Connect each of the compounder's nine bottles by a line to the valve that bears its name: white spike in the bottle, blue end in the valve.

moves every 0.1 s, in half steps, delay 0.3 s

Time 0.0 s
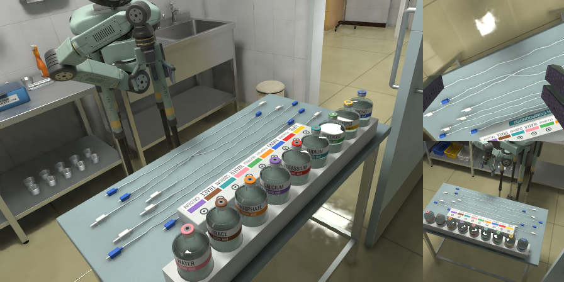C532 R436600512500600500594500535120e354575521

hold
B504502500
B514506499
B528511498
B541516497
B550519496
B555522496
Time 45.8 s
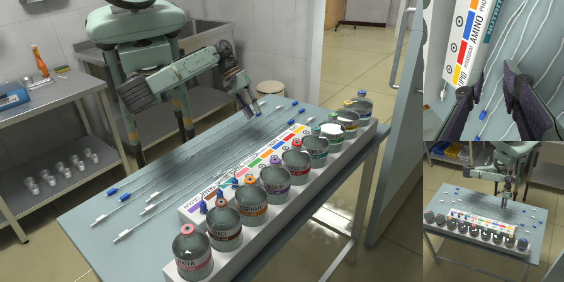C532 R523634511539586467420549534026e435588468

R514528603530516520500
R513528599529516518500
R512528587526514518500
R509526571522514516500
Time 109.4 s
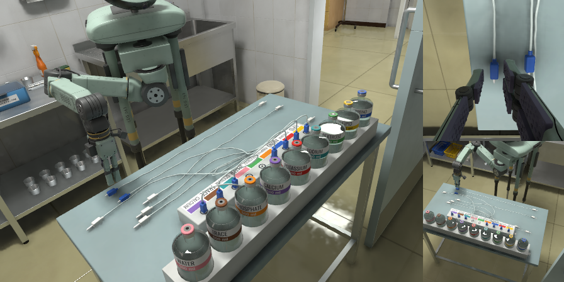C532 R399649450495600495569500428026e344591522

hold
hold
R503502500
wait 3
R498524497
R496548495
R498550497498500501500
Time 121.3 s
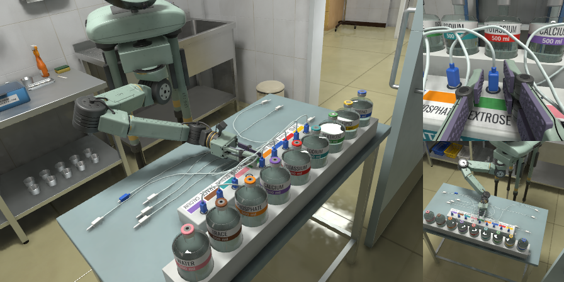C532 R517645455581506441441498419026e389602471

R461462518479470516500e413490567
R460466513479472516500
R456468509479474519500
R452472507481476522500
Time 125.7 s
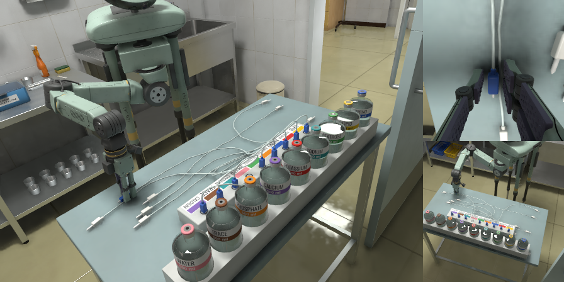C532 R411660441494600494576501435026e350597507

hold
hold
hold
hold
hold
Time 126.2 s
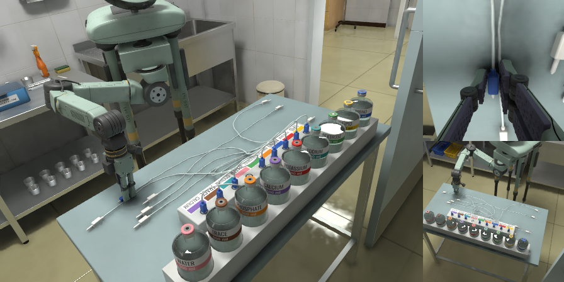C532 R412660441494600494576501435015e350597507

hold
hold
hold
R502476503504502492500
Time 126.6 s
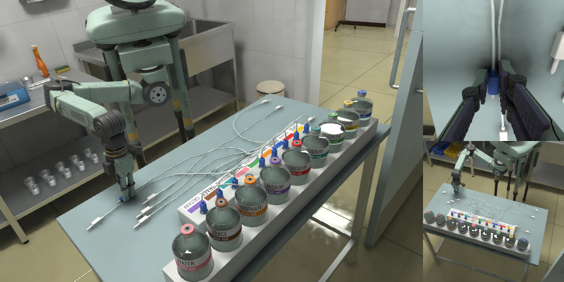C532 R412660441494600494576501435014e350597507

R510450507509504485500
R525428516516506478500
R541422524520506474500
R555422528524506472500
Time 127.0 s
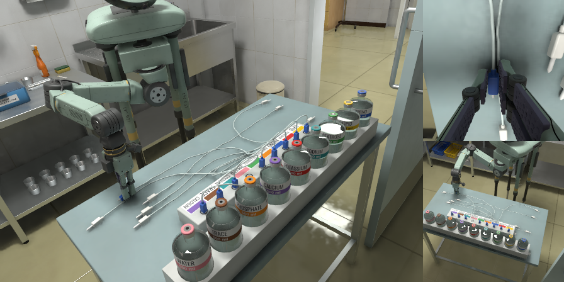C532 R412657441498600496575499434014e350597507

R563430530525506470500
R570440532525508470500
R574446534524508472500
R574452531524510472500
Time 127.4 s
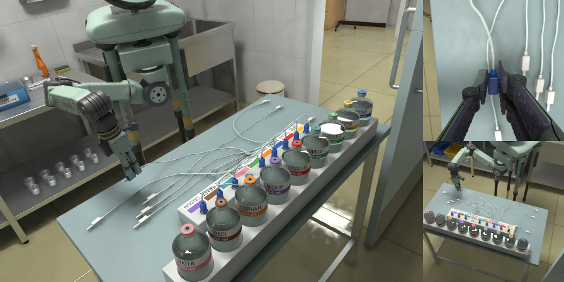C532 R421641446517598510572495431014e351596507

R578456529522512470500e508514481
R578460526522512470500e506512485
R578464526522512470500
R577468521521514471500
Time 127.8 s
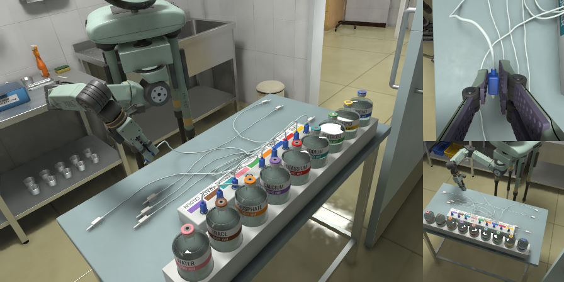C532 R437629453537589525566493425014e353597502

R577472519521516471500
R575472515520518470500
R571476513518518471500
R571478511518518471500e501530492
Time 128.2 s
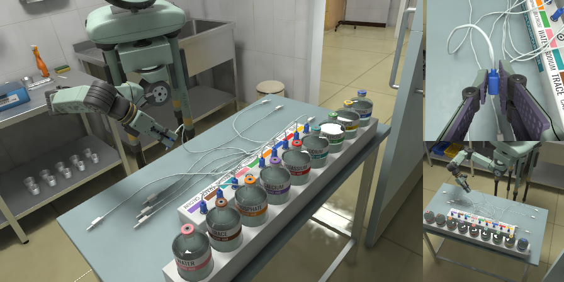C532 R456621459560573534555493417014e355602497

R572480508518520474500
R568484503518522474500
R566484500516522472500
R565486496514522472500
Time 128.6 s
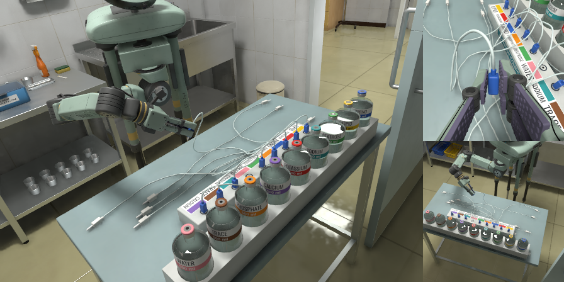C532 R469617461575557534544494411014e355607495

R564488494513524475500
R559492492513526475500
R557494489512526476500
R553496484512528476500
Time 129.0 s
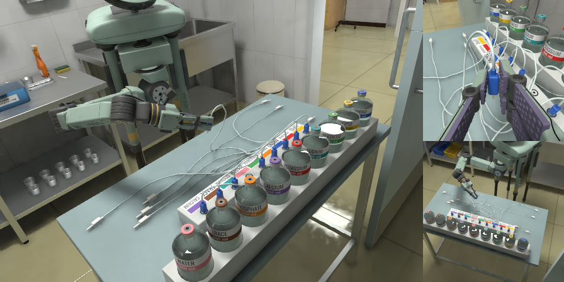C532 R483613461589537526529498404014e356615493

R551498481510530477500
R543500477509530478500
R536504472508530481500
R529510465507534482500
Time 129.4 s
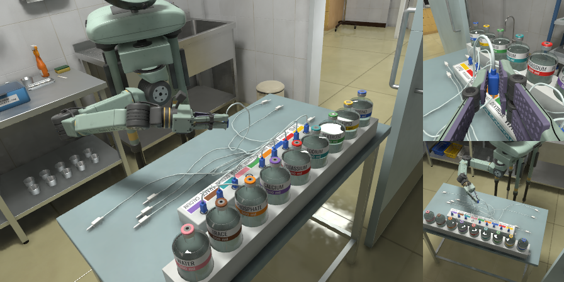C532 R495612458598519511510505401014e357620492

R523514462503536485500
R515518458500536487500
R510526457497536492500
R505536458494538499500
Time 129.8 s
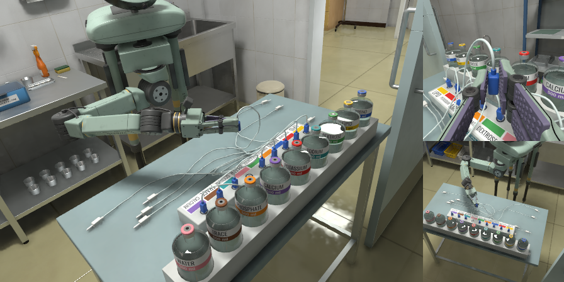C532 R503613452599505489488511401014e358619491

R506544462494538505500e541400484
R506556472492536509500e557410476
R507570482493534513500e564436468
R508574497494530515500e558474463
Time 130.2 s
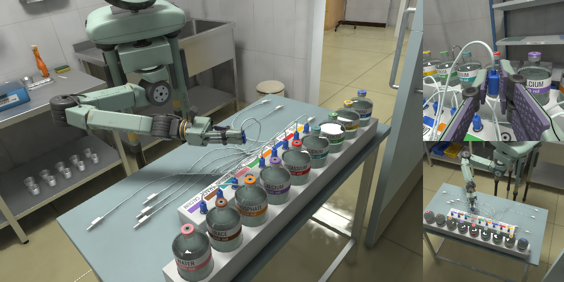C532 R505619443593500463463510407014e361605489

R510570507497526512500e557494459
R510558510500518510500
R509544508502512506500
R504524505501506502500
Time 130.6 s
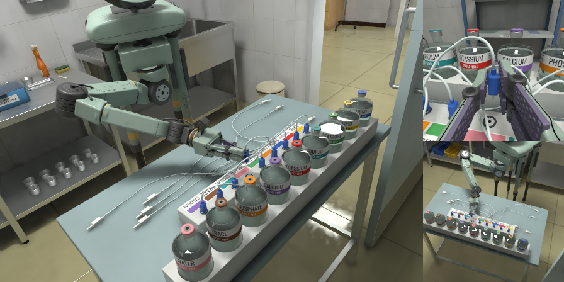C532 R507635441581505441441501419014e375594481

hold
hold
hold
R502502499
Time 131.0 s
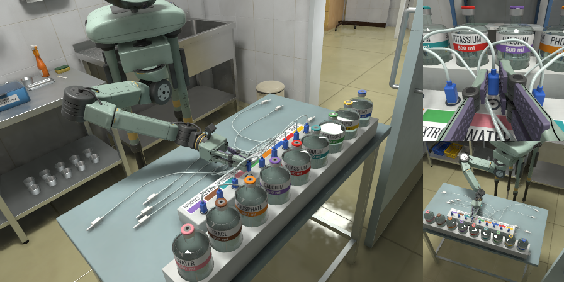C532 R508641442577508437436500423014e380595477

R502506499496500498500
R502510499495500496500
R503510500495500496500
R501510502496500498500
R501512502
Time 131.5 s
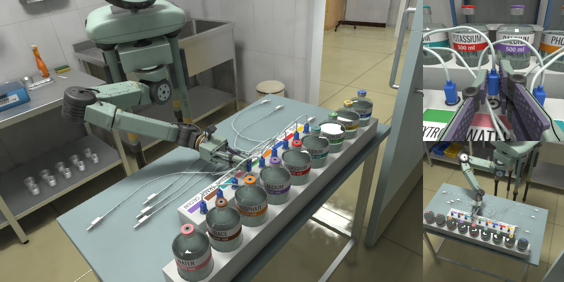C532 R508641442577507437437499423014e380596477

R500512500
R500510500
R500510500
R500512500
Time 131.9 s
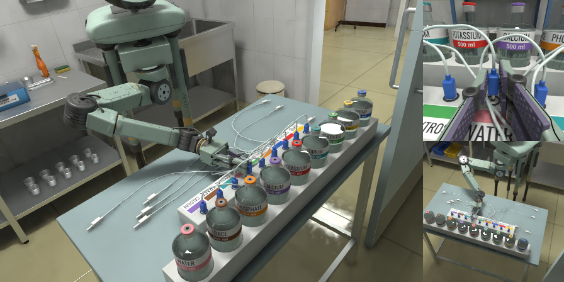C532 R509644442577503436436498423014e381601475

R502514499
R502516499
R502518499
R502518499
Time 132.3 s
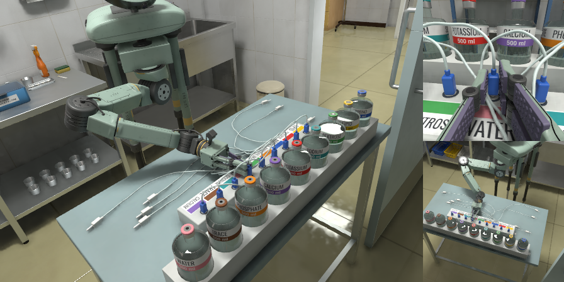C532 R508645442577503436436498423014e381603475

R502520499
R502524499
R502528499
R502504499500500500500
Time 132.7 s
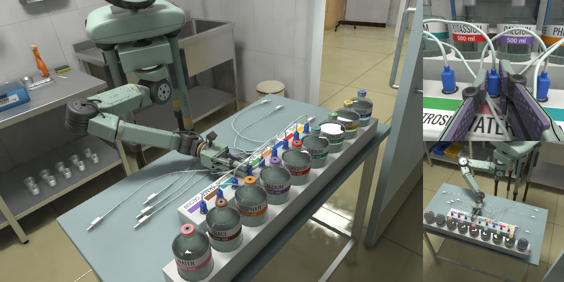C532 R508646442577502436436498423014e381605474

R502504499505500504500
hold
R502504499
hold
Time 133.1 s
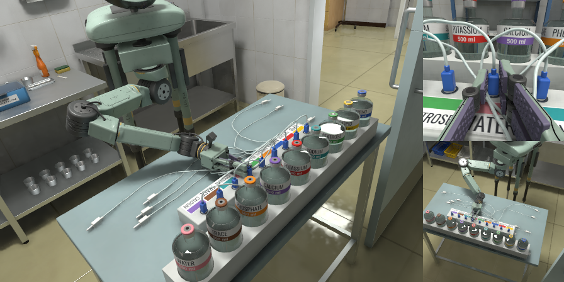C532 R508647442577500436436498423014e380607474

hold
R502500499
R502498499504500502500
R502496499
hold
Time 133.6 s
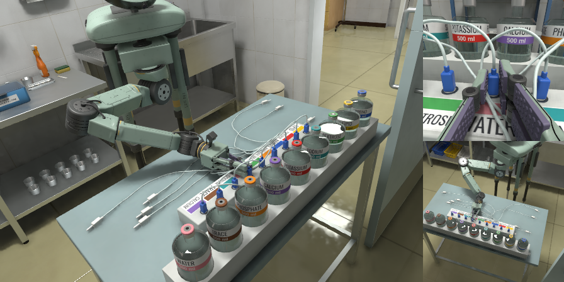C532 R509646442577502436436498423014e380606474

hold
R500498500499500498512
hold
hold
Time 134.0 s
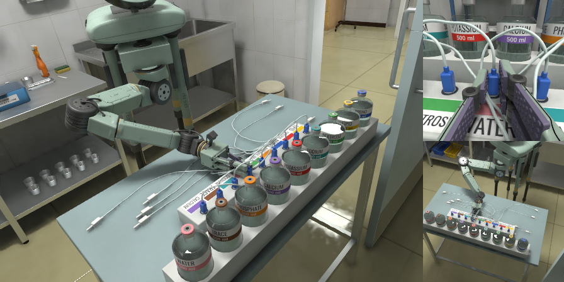C532 R509646442577504436436499423014e381604475

hold
hold
hold
R494500505
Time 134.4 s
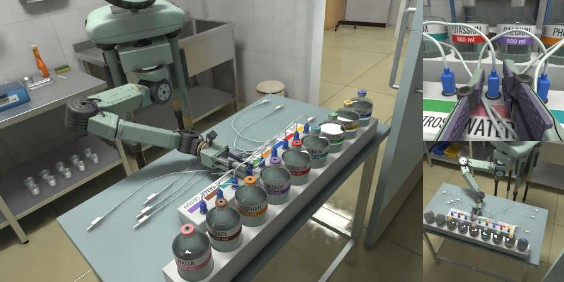C532 R509646442577503436436499423026e381604475

R485500514
R479492519504500499500
R482480519512504499500
R488464517520508497500
R497454520529510492500
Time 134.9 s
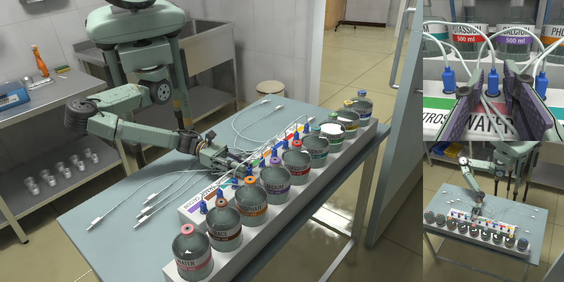C532 R507646443577503436436499423026e379604475

R504448522534510489500e497468512
R513448523536510488500e500478507
R521452524533510487500e510488497
R529456528535508486500e517496489
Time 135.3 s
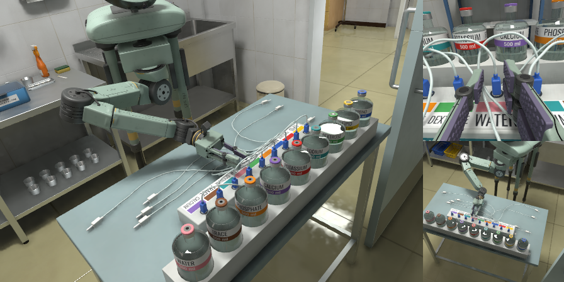C532 R504639447574510433433511427026e377596479

R534458532535508486500e528496484
R537460532536508488500
R544462537536508488500e547494476
R549466541536506488500e556516467
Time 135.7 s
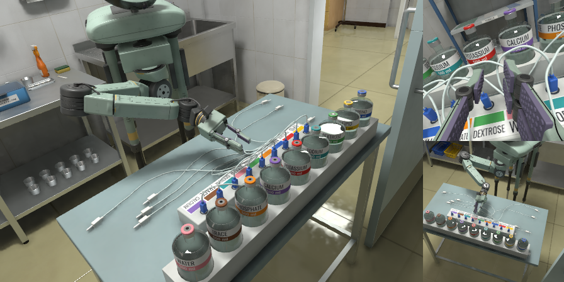C532 R509629453571521433430535438026e379593479

R554472544536506488500e569516465
R561476549537506489500
R564478554537508492500
R571482559538508493500
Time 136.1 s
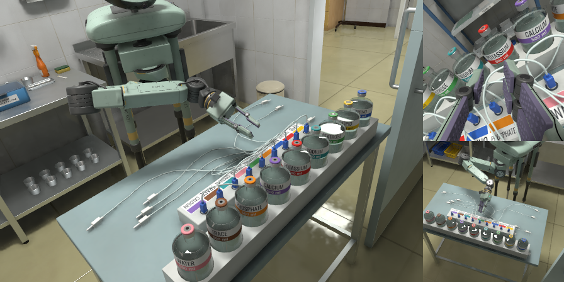C532 R517621460570532436431556453026e388592474

R573490562536508495500
R577496564536508498500
R583500568536510500500e626502493
R585506568535512503500e637520498
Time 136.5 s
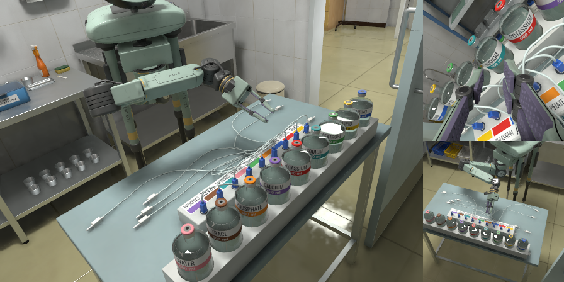C532 R531616472569545442433570475026e407591468

R587514567533512507500
R587520564532514508500
R585522561530516510500
R586528560531516511500
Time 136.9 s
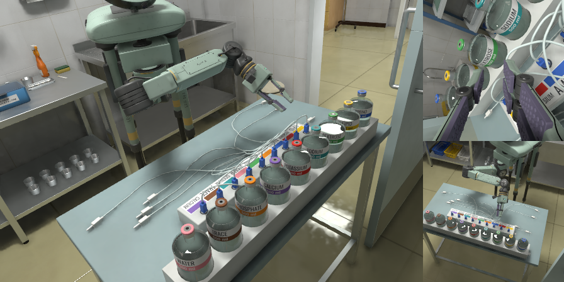C532 R548616486564559451432574500026e434591467

R583532555531516514500e611508549
R578536549529518515500e600510551
R575538541527518515500e593516555
R574546537528520516500e588524558
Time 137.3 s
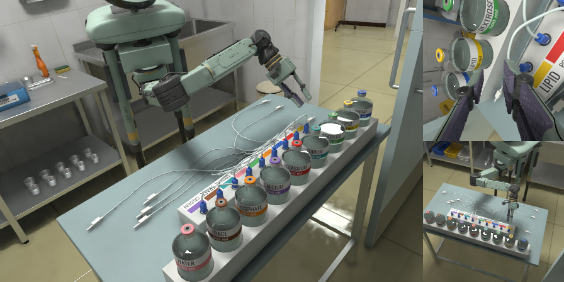C532 R567621499554574460428565525026e461593474

R569550527528520516500
R566554523525520516500
R557560514524518514500
R547564509521516511500
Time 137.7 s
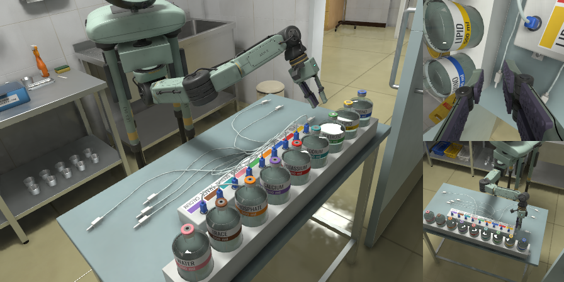C532 R583630509538588471426548547026e482596486

R533556500515514506500
R520546497510510503500
R512530496506506501500
R505512496
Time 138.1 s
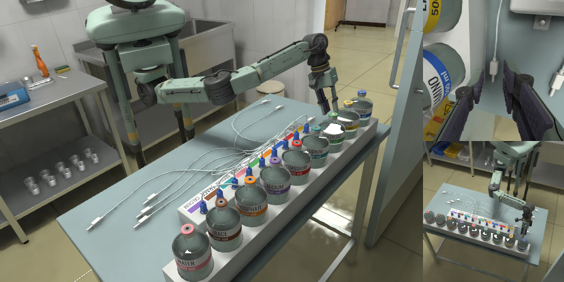C532 R595642513524596484429529564026e496604499

R502502499502500499500
hold
hold
R506524495e499508498
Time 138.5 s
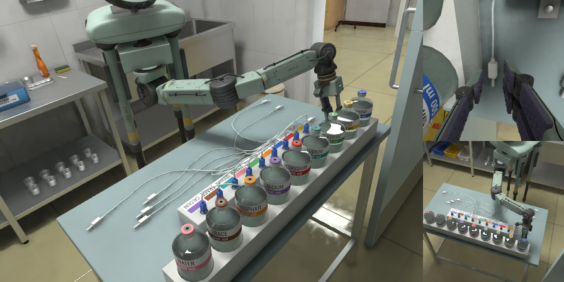C532 R598649513522597488432524569026e499608501

R511546491502498499500e500516497
R513552490
R510538493
R506526498
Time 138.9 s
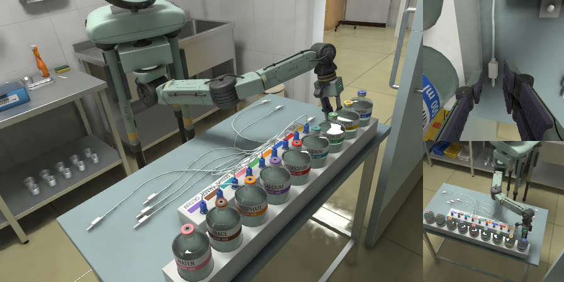C532 R599652512522597488432524569026e499610501

R503518498
hold
R502502499
R502500499500500500474
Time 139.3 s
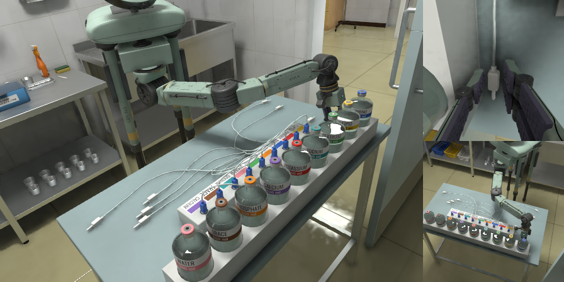C532 R601659511522597489431524569025e499613501

hold
hold
hold
hold
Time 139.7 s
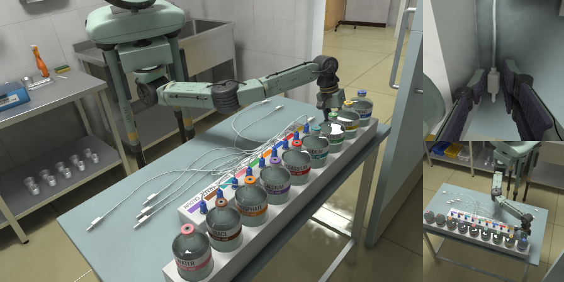C532 R601660511522597489431524569025e499613502

hold
hold
R500502500
hold
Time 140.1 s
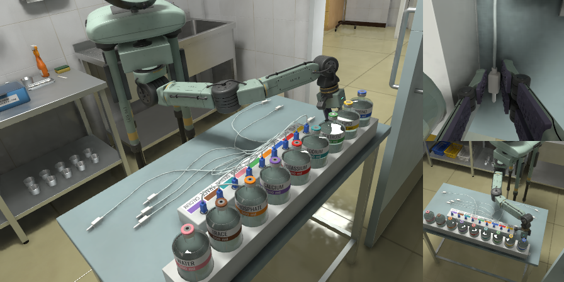C532 R601660511522597489432524569017e499613501

hold
hold
hold
hold
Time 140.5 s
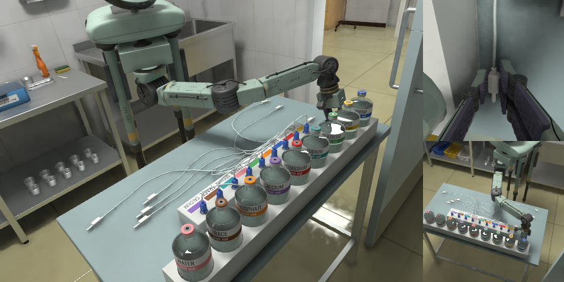C532 R601660511523597489432524569015e499613501

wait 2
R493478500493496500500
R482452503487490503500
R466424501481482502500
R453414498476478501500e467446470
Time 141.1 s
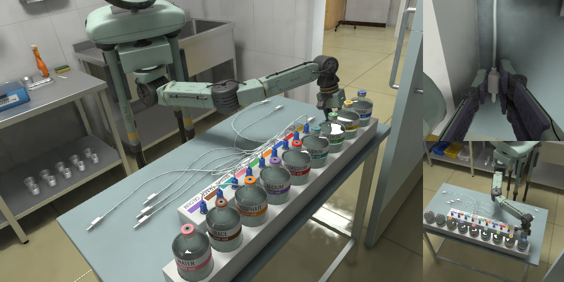C532 R601660511522597489431524569015e499613501

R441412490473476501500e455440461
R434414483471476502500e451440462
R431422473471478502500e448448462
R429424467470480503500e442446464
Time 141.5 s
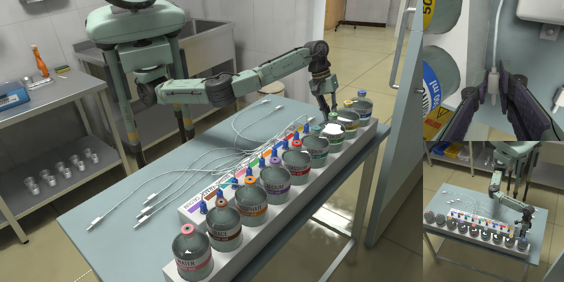C532 R593644511525594477423534554016e495605497

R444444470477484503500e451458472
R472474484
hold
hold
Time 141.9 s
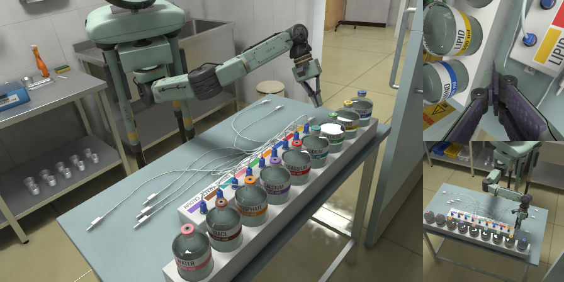C532 R579627505529587461416543533000e484593489

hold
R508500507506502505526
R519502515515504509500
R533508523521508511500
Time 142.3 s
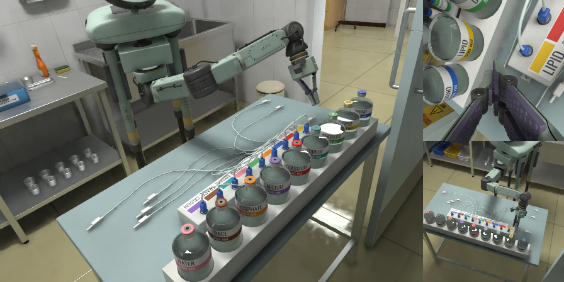C532 R577626504529587460415543531000e480591487

R539516528527510515500
R542528531529510515500
R543538530531510514500
R543552523530512512500
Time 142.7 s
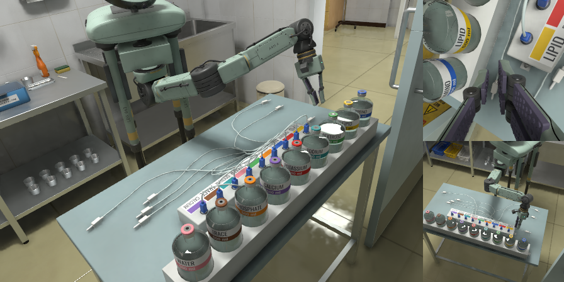C532 R582627507521593470414532539017e486592492

R539562515530514510500
R533564507528514506500
R528560501521512504500
R520548500515510503500
